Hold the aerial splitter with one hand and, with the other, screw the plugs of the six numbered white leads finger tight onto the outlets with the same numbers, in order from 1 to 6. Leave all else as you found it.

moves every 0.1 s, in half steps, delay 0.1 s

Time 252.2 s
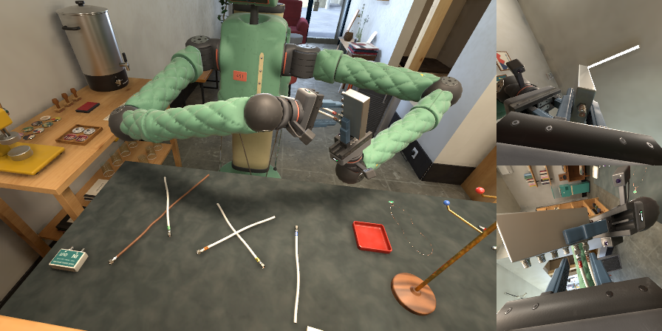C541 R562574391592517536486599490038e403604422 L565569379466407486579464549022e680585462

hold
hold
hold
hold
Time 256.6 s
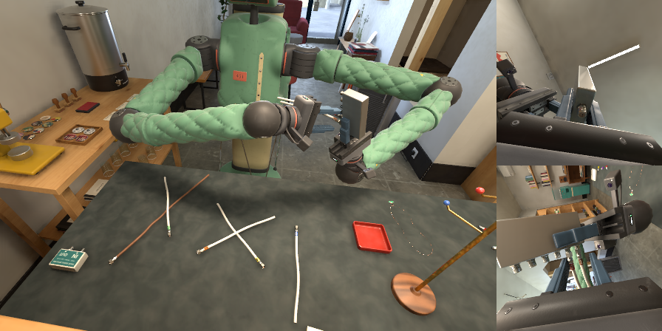C541 R562578390592516535486599490038e402606423 L565569379466407486579464549022e680585462

R556506537e544506488 L499496503
R553508534e544506488
R529512520e529510493
R506510506
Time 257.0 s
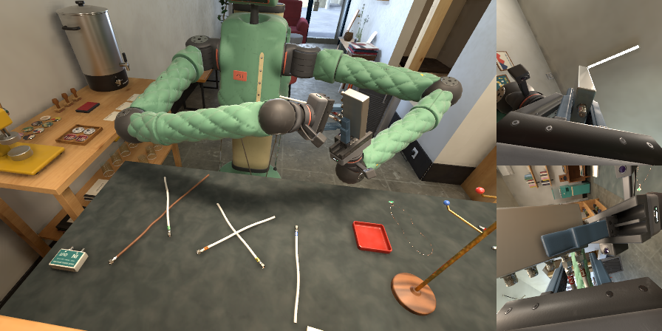C541 R572579395592516535486599490038e408605421 L566569379466407486579464549022e680585462

R474500489
R451492478 L497492503
R437488467
R440486469 L499492503
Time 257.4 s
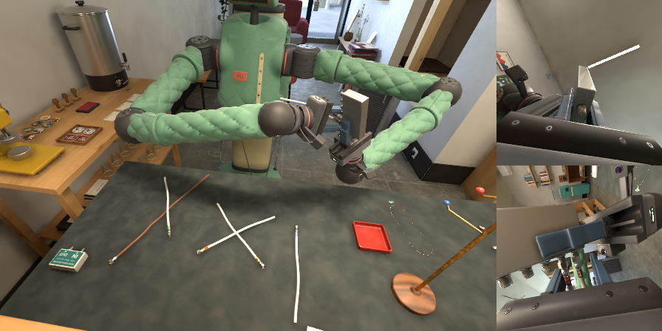C541 R569580394592516535486599490039e406606422 L565570379466407486579463550022e680585462

R458486480
R481484493
R499486503 L501494504
hold
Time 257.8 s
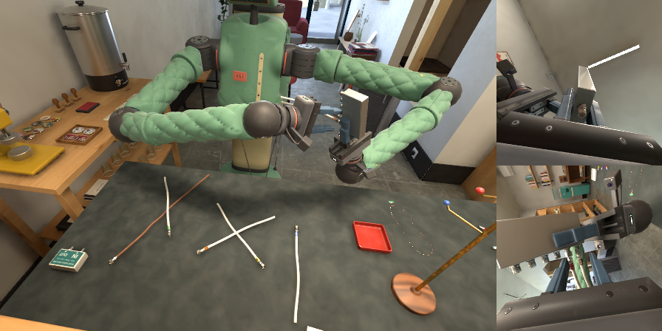C541 R561578390592516535486599490038e402605423 L565569379466407486579464549022e680585462

hold
hold
hold
R497498503
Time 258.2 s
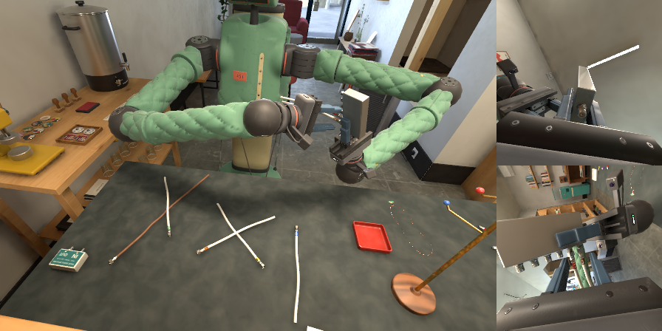C541 R562577390592516535486599491038e402605423 L565569379466407486579464549022e680585462

R499498504
R517500514
R539504525
R555508535
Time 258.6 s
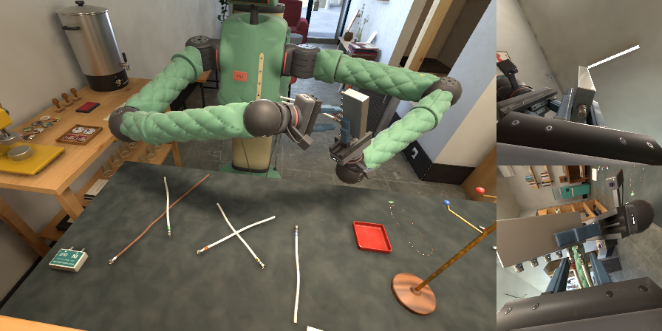C541 R563578390592516535486599491038e402605423 L565569379466407486579464549022e680585462

R557508534
R538510526
R511510509
R478504490
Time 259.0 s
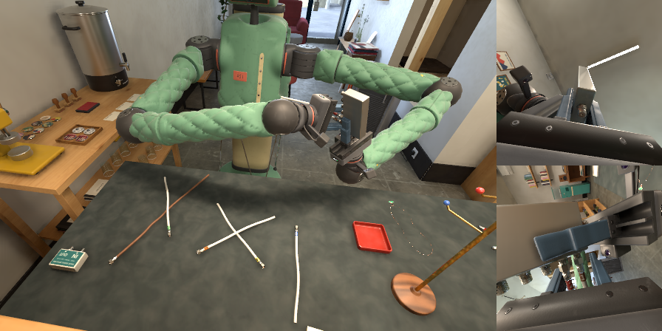C541 R574580396592516535486599490038e409605421 L566569379466407486579464549022e680585462

R453494477 L495494504
R440488469
R440486469
R457486478
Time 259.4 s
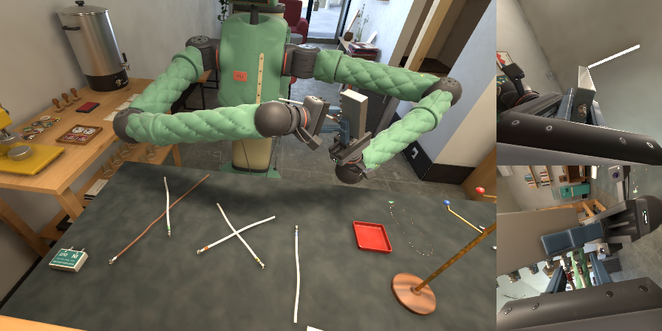C541 R567580393592516535486599490039e405606422 L565570379466407486579463550022e680585462

R481484493
R514490512
R540498527 L501496502
R555506535
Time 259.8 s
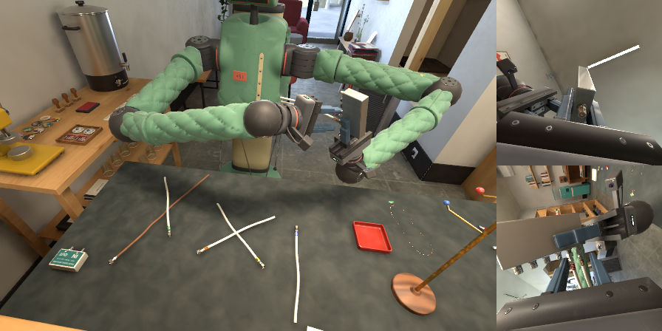C541 R563578390592516535486599490038e403605422 L565569380466407486579464549022e680585462

R555506535 L499496503
R535510525
R512512511
R479504492
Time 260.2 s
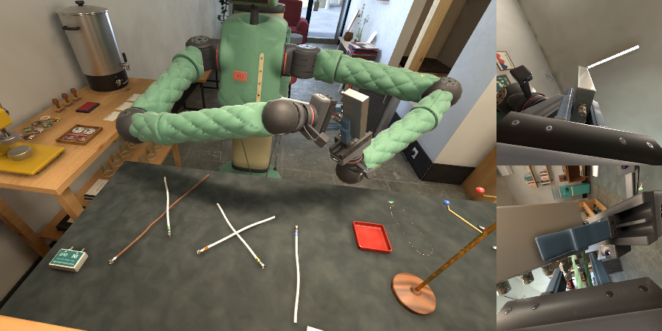C541 R573580396592516535486599490038e409605421 L566569379466407486579464549022e680585462

R455494478 L496494501
R440488469
R437486467
R455484478
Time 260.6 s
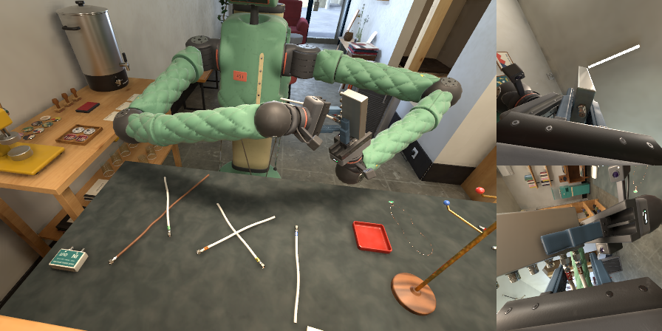C541 R567580393592516535486599490039e405606422 L565570379466407486579463550022e680585462

R481482491
R517490514
R542500527 L499496504
R555506535
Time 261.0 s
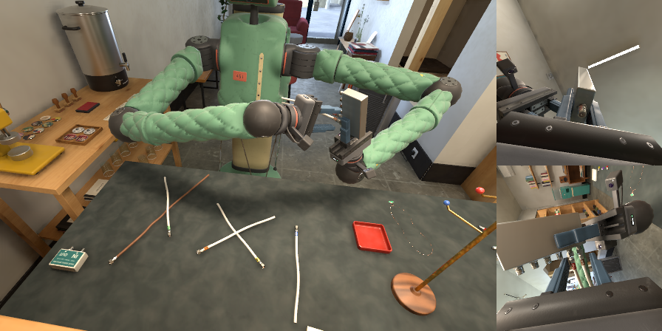C541 R563578390592516535486599490038e403605422 L565569379466407486579464549022e680585462

R556506537
R538510526
R512512511
R479504492
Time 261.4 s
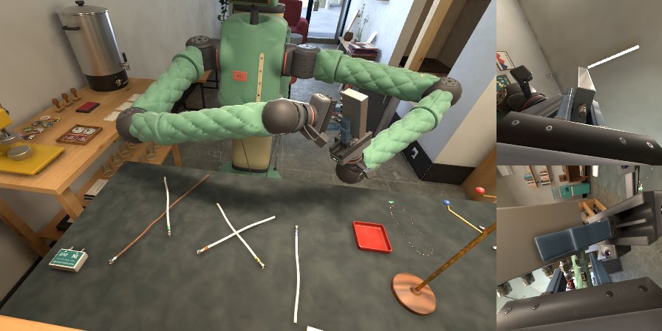C541 R574580396592516535486599490038e409605421 L566569379466407486579464549022e680585462

R453492477 L496494501
R439486467
R439486467
R458482480
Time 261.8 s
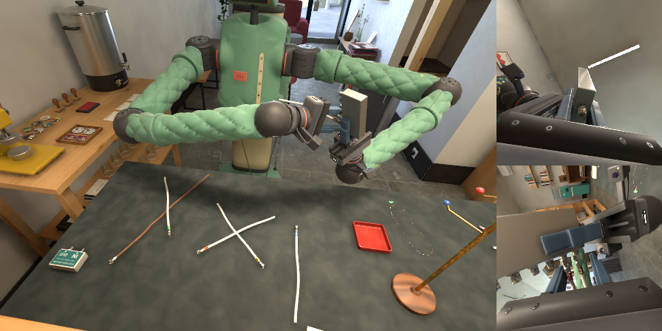C541 R567580392592516535486599490039e405606422 L565569379466407486579463550022e680585462

R481476493500500500500 L499494504
R501476502493504511500
R505482503484508522500
R504484501476510531500
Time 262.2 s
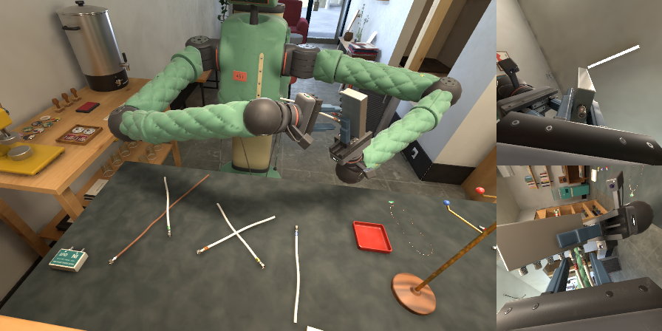C541 R562577389592519534483598489038e402602422 L565569379466407486579464549022e680585462

R504492499474512531500
R504494499474512531500
R504498499474512531500
R502496499482508523500
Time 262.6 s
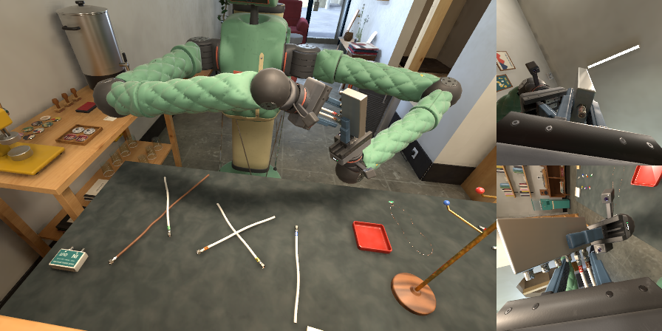C541 R563575389588543521462589475038e400578422 L565569380466407486579464549022e680585462

hold
R496500501
R496496501498500501500
hold
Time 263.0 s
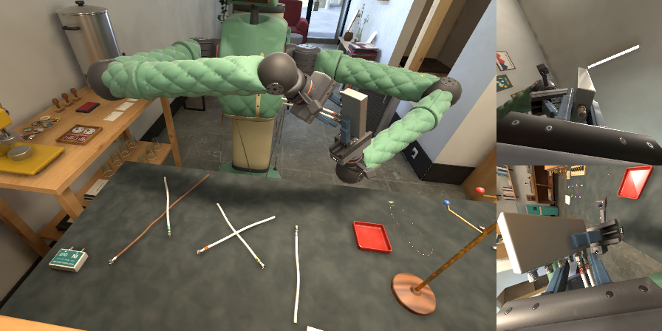C541 R564575388584553515453583470038e400568423 L565569379466407486579464549022e680585462

hold
hold
hold
R497500505490502509483
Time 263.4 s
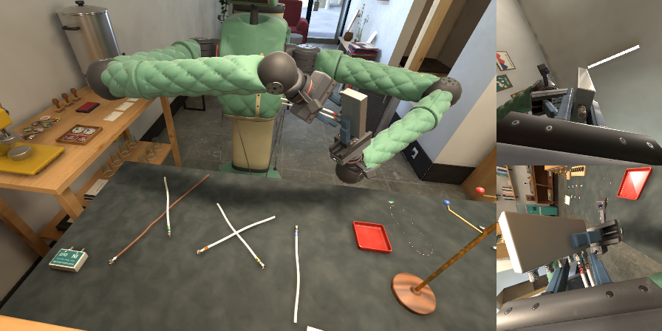C541 R564575388583553514452582469038e400567423 L565569380466407486579464549022e680585462

R496502508479504519500
R497498509475504527500
R497498505479502528500
R496498501482502529500
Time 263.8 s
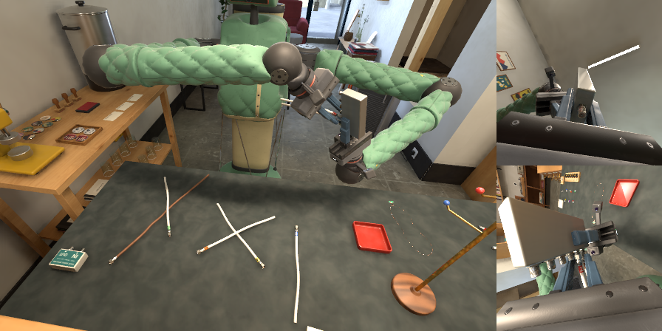C541 R564576389577564506443573462021e402555424 L565569379466407486579464549022e680585462

R496500499482502531500
R496498499481502531500
R496498501481502531500
R494496502481502531500
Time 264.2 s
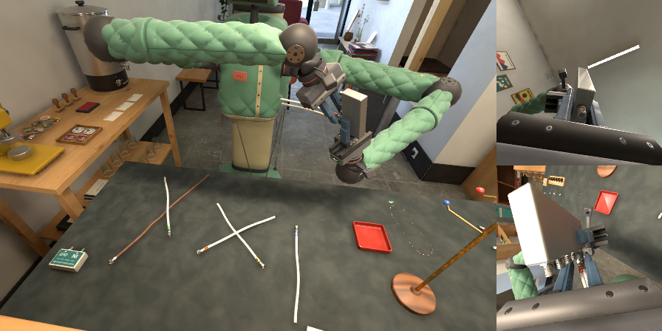C541 R563576389562579496429554454021e408539427 L565569379466407486579464549022e680585462

R494496502481502531500
R496496501481502531500
R496498501482502531500
R496498501482502531500
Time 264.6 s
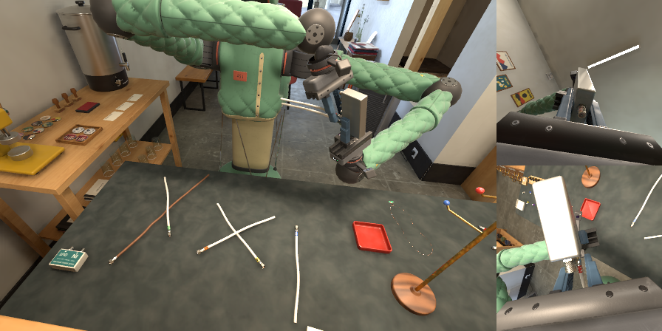C541 R563576388543589484419530450021e417525431 L565569380466407486579464549022e680585462

R496496501482502529500e560448519
R497496503487502519500
hold
hold
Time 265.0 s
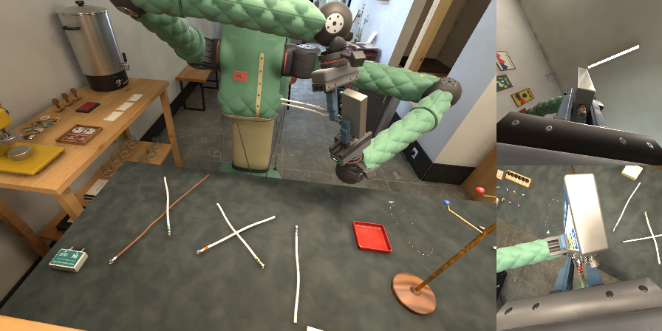C541 R563576388526593474415509448021e426513435 L566569380466407486579464549022e680585462

hold
hold
hold
hold
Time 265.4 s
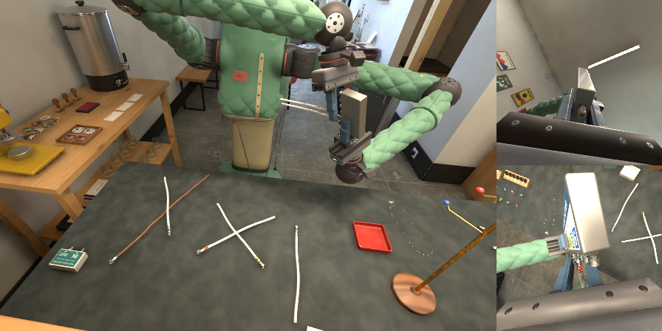C541 R562577388525593473415508449021e426513436 L565569379466407486579464549022e680585462

R499496503500500500479
hold
hold
hold
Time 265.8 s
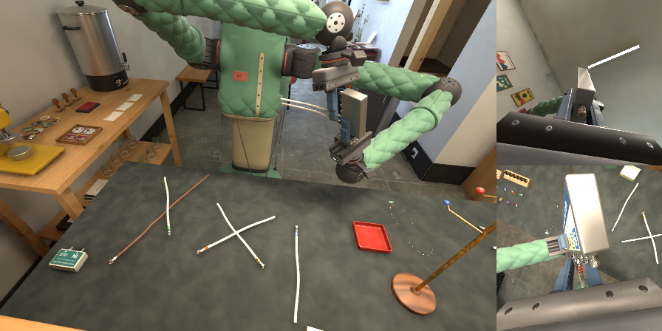C541 R563577388525593473415508449012e426513436 L565569380466407486579464549022e680585462

hold
hold
R497496503507500487500
R499496504513498475500
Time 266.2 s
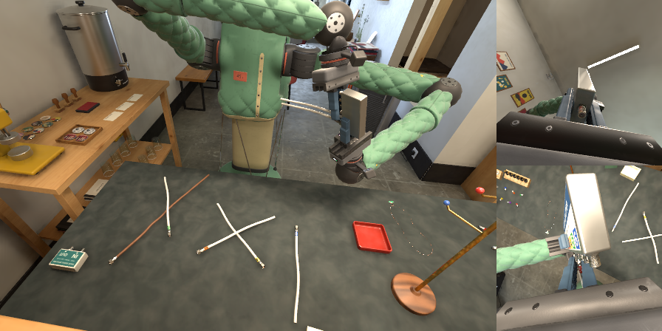C541 R563576388526593474415509448011e426513435 L565569379466407486579464549022e680585462

R497498503518498469500
R499496504519498469500
R501496504519498469500
R502496506519498469500
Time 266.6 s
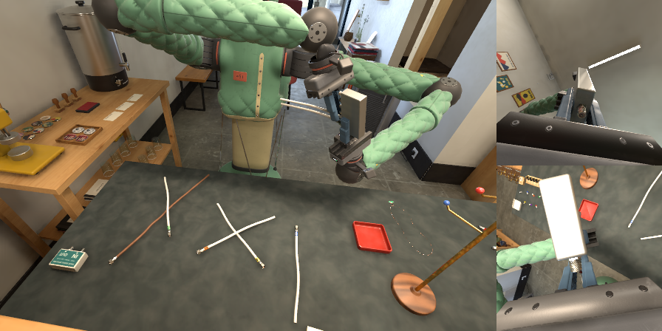C541 R563576388545588486420533450011e417524431 L565569379466407485579463549022e680585462

R502496506519498469500
R499496504519500469500
R499494504518500469500
R499496504518498469500
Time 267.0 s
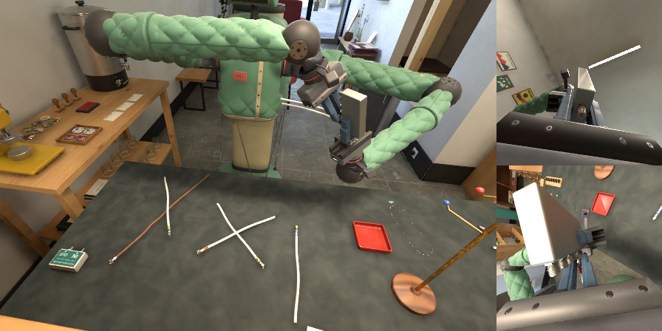C541 R563576389563577497430555455011e408538427 L565569379465407485579463549022e680585462

R502496506519498469500
R502496506519498467500
R501494504519498467500
R499494504518498469500
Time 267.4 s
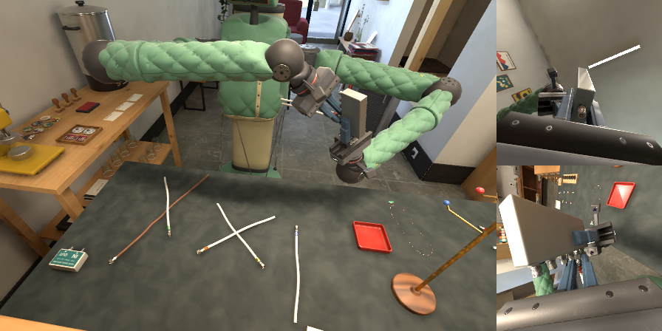C541 R564576389579562507445575463011e402555424 L565569379466407486579463549022e680585462

R499494504513498481500
R499496504504500492500
hold
hold
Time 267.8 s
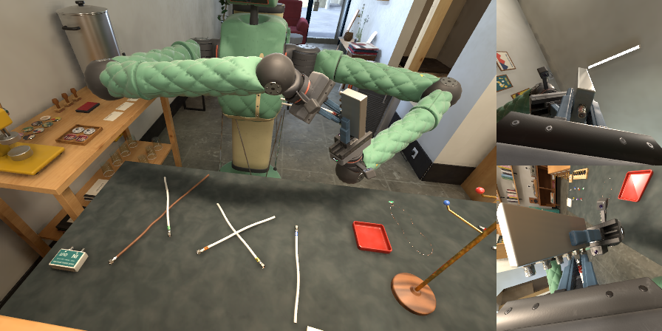C541 R564576389585552511454583468011e399567423 L565569379466407486579464549022e680585462

R496496501
hold
R496496501500500500515
R499496503
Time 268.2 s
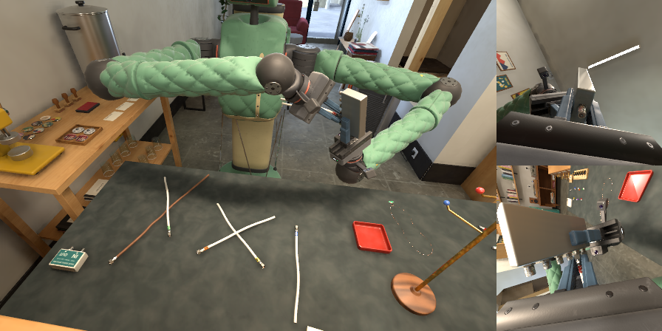C541 R564576389585552511454583468011e399567423 L565569379466407486579464549022e680585462

hold
hold
hold
hold
R475484500500500500496
